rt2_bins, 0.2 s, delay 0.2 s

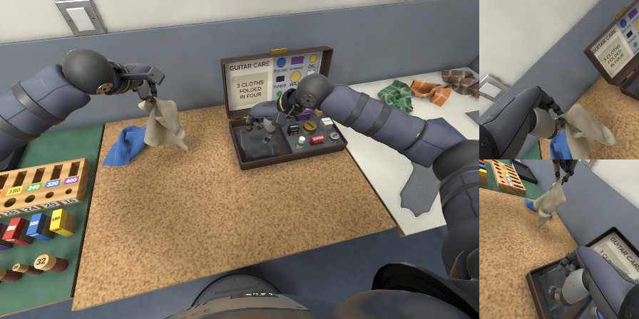R 533 -124 148, -5 7 -100, 72 69 2, 21, tips 15 22 124, 15 72 125, 6 44 75, -10 40 66, -21 39 59. L 620 160 249, 20 -3 -98, -97 15 -21, 0, tips 15 -42 122, 17 -55 124, 7 -45 62, -10 -43 56, -22 -42 51. Base. Head -8 55. Camera 122 -10 626, 57 -8 -82, -14 -99 0

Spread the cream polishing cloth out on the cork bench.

0 129 137 131 146 142 114 199 128 128 128 128 128 128 128 128 128 128 128 128 128 128 128 123 127 135 128 128 137 255 128 128 128 128 128 128 128 128 128 128 128 128 128 128 128 128 128 128 128 128
